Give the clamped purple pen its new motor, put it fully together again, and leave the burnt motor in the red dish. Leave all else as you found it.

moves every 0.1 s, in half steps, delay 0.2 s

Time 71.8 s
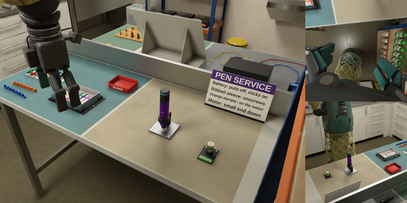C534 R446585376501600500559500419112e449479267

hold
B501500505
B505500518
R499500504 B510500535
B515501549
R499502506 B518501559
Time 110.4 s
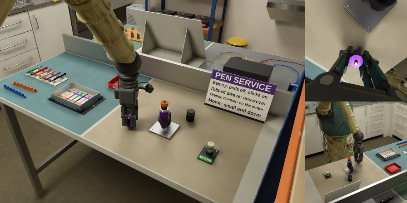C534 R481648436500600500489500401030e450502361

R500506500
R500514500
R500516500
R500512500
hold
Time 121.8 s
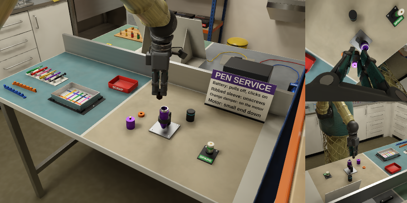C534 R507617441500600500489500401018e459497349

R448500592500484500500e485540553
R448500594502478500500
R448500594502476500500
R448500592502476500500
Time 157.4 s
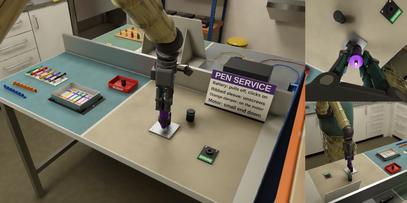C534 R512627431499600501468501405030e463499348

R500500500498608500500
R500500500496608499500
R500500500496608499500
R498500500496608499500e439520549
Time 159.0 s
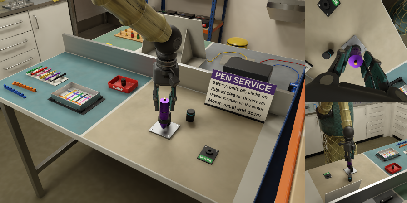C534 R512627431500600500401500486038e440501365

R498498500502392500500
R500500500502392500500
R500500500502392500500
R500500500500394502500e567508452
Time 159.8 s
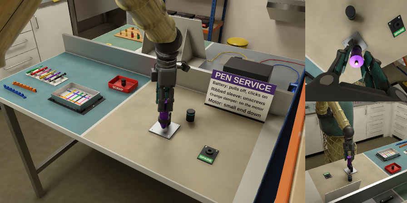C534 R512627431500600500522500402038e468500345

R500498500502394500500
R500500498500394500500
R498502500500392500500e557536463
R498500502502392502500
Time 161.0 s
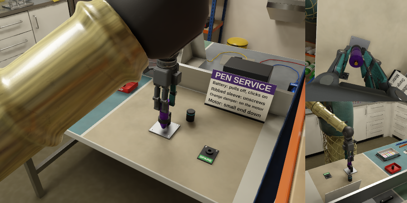C534 R512628431500600500544500590038e501520323

R498500502500480500500
hold
hold
R500500500500510500489
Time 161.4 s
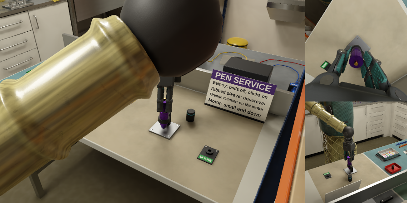C534 R512628431500600500507500600038e505525321

R500500500500526500500
R498498500500560500500e489486507
R498498500500592500500
R498498500498604500500
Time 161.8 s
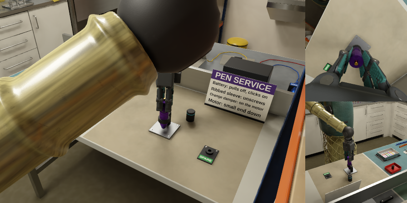C534 R512628431500600500523500597030e504524321

R498498502498608500496
R498498502498610500500e461462523
R498496502498610500500
R498496502498608500500
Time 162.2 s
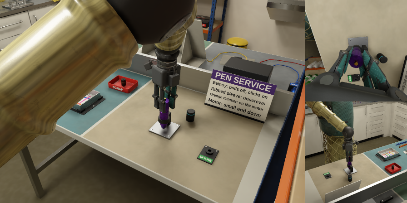C534 R512628431500600500586500551030e498517325

R498496502498608500500e452464532
R498496502498608500500
R498496502498608500500e447468536
R498496502498608498500
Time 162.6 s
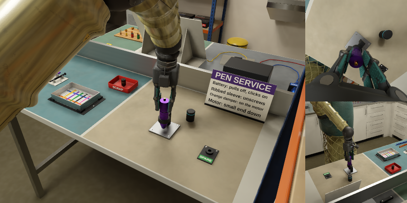C534 R512628431499600500596501471030e488509331

R498496502498610498500
R498496502498610498500e440476541
R498496502498608500500
R498498502498608500500
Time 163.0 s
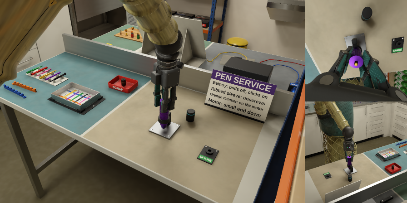C534 R512628431500600500542500409030e475502340

R498498502498608500500
R498498502496608498500
R498498500496608499500e433498550
R498498500496608499500
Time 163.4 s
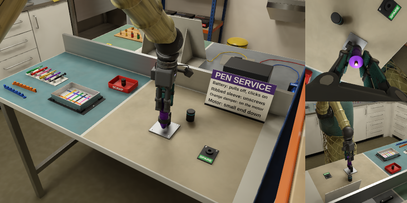C534 R512627431499600501461501408030e462499349

R498498500496608499500
R498498500496608499500e439510549
R498498500496608499500
R498498500498610500500
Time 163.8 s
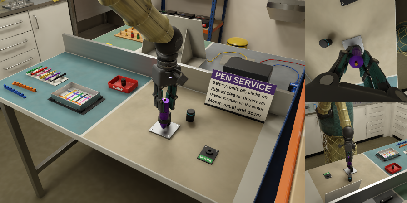C534 R512627431500600501406500467030e447499360

R498498500498602500500
R498498500498562500500
R498498500498520500500
hold
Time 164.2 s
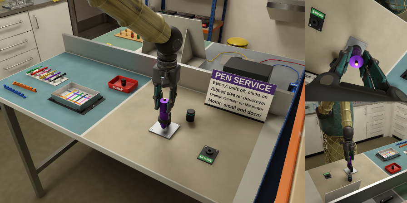C534 R512627431500600501409500542030e434503370

hold
R498498500500488500510
R498498500500474500508
R498498500500440500500
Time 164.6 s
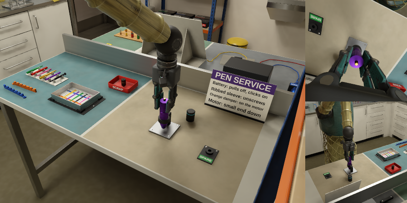C534 R512627431500600500411500546030e432504371

R500498500500408500500e554482459
R500500498500396502500
R500500498502392502500
R500498500502392500500
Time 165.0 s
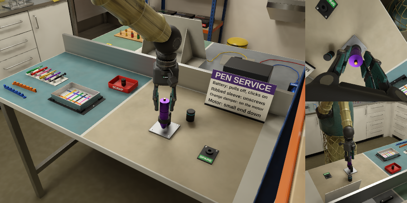C534 R512627431500600500400500494038e439501366

R498498502502394500500e565494452
R498500500502392502500
R500500498502394502500
R500500500502394500500
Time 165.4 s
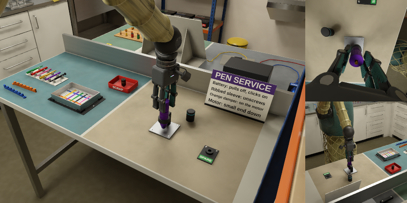C534 R512627431500600500437500422038e453499355

R498500502502392500500e564512454
R498500500500394500500
R502500498500394500500
R500500500502392500500e566524454
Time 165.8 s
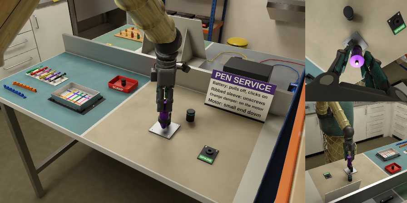C534 R512627431500600500515500401038e467500345

R498498500502394502500
R500500500502394502500
R500502500502394500500
R498500500502392500500e553534464
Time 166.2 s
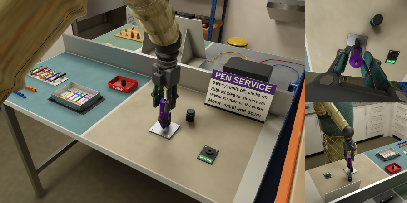C534 R512627431500600500582500443038e481505336

R498498500500392500500
R500500500502392500500
R500502500502392500500e546540470
R498500500500394500500
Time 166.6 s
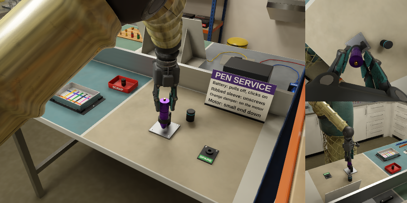C534 R512628431500600500597500522038e492512329

R498500500500394500500
R500500500502392500500e537542477
R498502500502400502500
R500500498500440502500
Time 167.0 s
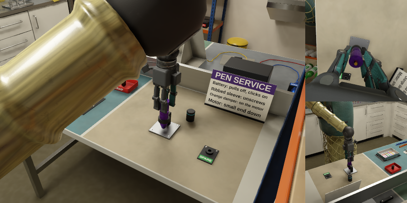C534 R512628431500600500550500587038e500520323

R500500500500480500500
hold
hold
R500500500500510500489
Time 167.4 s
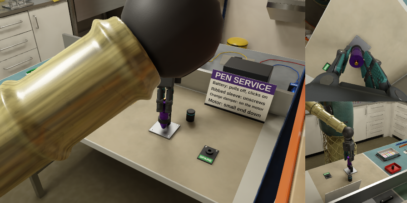C534 R512628431500600500514500599038e505525321

R500500500500526500500
R498498500500560500500e487482508
R498498500498592500500
R498498500498606500500
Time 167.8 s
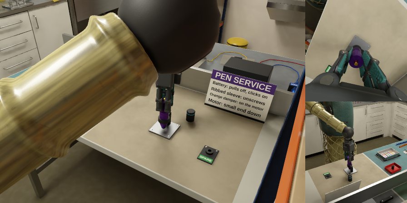C534 R512628431500600500530500596030e504524321

R498496500498608498495e463462523
R498496500498608500500
R498496500498610500500
R498496500498608500500
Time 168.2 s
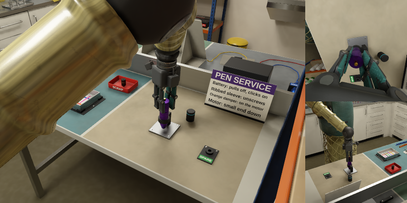C534 R512628431500600500589500545030e498517325

R498496502498608500500e454466532
R498496502498610500500
R498496502498608500500
R498496502498608500500
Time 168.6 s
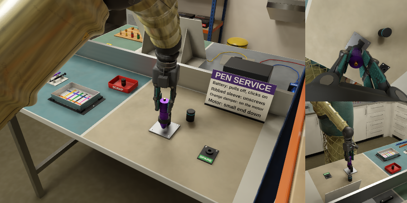C534 R512628431500600501596500474030e487509331

R498496502498608500500e445476539
R498496502498608500500
R498496500498608500500
R498496502498608500500
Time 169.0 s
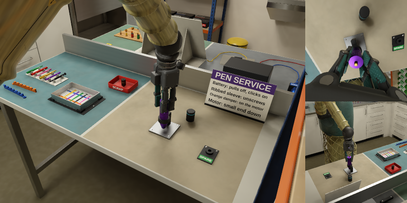C534 R512628431500600501535501406029e475502340

R498496502496608499500e438490546
R498496502496608499500
R498498502498608500500
R498498502498608500500
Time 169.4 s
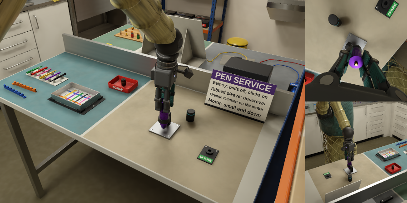C534 R512628431500600500454500411029e461499350

R498498502496608499500
R498498500496608499500e437512548
R498498502496606499500
R498498500496608499500
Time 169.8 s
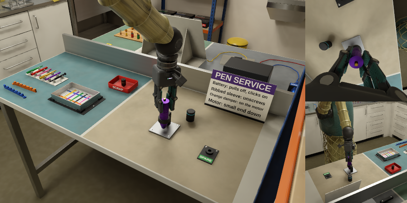C534 R512628431500600501403500475029e447499360

R498498502496602499500
R498498502498562500500
R498498500498520500500
R500498500
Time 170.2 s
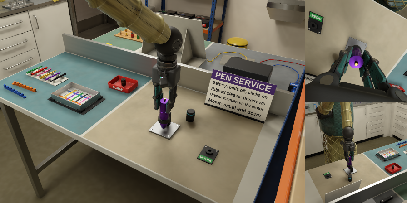C534 R512627431500600500412500548029e433503370

hold
R498498500500496500510
R498498500500488500508
R498498500500474500500
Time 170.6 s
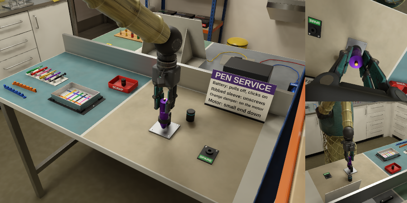C534 R512627431500600500414500552029e432504372

R500500500500442500500e540484471
R500500500502408502500
R500500498502394502500
R500500498502390500500
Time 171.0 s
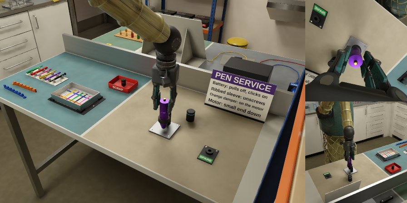C534 R512627431501600500402501521038e436502369

R498498502502390500500
R498498500502392500500
R500500498502394500500e567498452
R500500500500392502500
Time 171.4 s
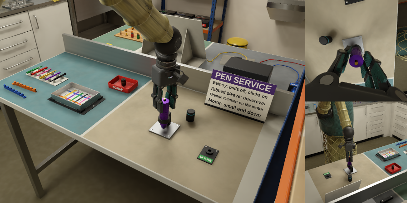C534 R512627431500600500419500441038e449499359

R500500500500392502500
R498500500502392500500e565512452
R498498500502392500500
R500498498502392500500
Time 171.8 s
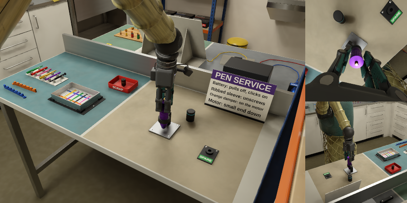C534 R512628431500600500489500401038e463499349

R500500500502394500500e564524458
R498500500500394502500
R500500500500392502500
R500500500502392500500
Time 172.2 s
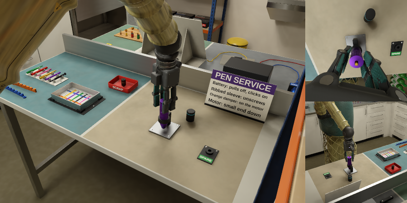C534 R512628431500600500566500425038e477503338

R498500500502394500500e555534463
R498500500502392500500
R500502500502392500500
R500500500500392500500e544540471
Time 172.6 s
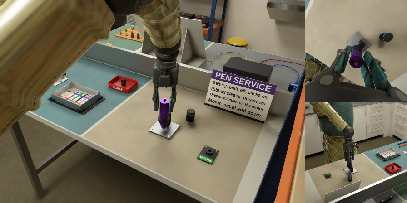C534 R512628431500600500600500499038e489510330

R498500500500392500500
R500500500502400502500
R500500500502440502500
R498500500500480500500
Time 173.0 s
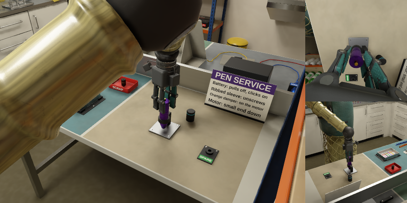C534 R512628431500600500575500566038e499519324

hold
hold
R500500500500512500489
R502500500500528500500
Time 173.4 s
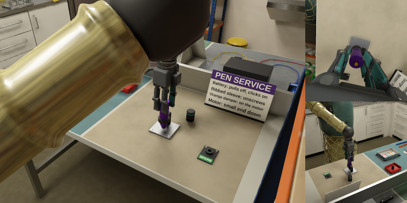C534 R512628431500600500555500584038e502521323

R498498500500562500500e483482510
R496498501498594500500
R498500502498606500500
R498498500498608500500e458462527
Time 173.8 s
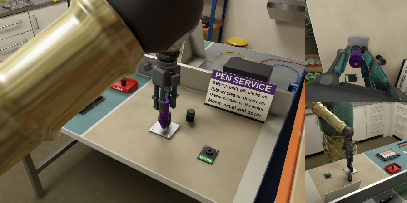C534 R512629431500600500581500559034e499519324

R498498500498608498500
R498498500498608498496e452464532
R498498500498608500500
R498498500498610500500
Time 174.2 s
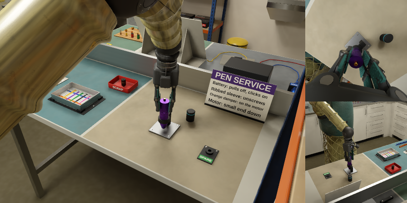C534 R512628431500600500598500481030e490511330

R498498502498610500500
R498498502496608499500e442476543
R498498502496608499500
R498498502498610500500
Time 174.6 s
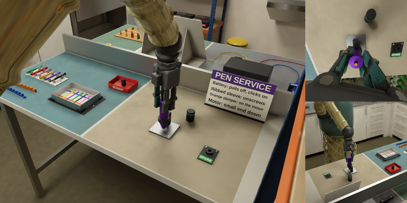C534 R512628431500600501551501414030e478504338

R498498500498610500500
R498498500496608499500
R498498500496608499500e435496548
R498498502496608499500
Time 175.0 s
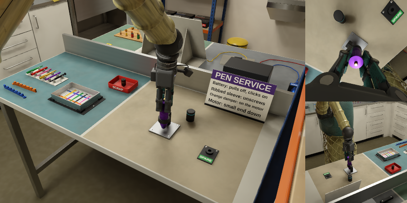C534 R512628431499600501470501405030e465499347

R498500500496608499500
R498500500496608499500e435508552
R498500500496608499500
R498500500496608499500
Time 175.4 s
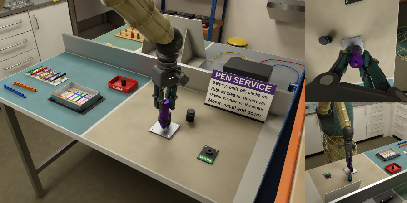C534 R512628431500600501409500458030e450499358

R498500500496608499500e441522549
R498500500500500500500
hold
hold
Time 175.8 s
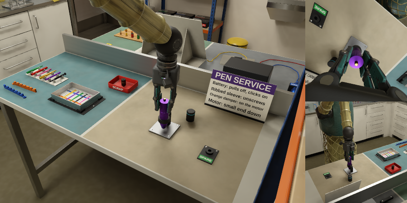C534 R512628431500600500404500528030e437502368

hold
hold
R500500500500500500500
hold
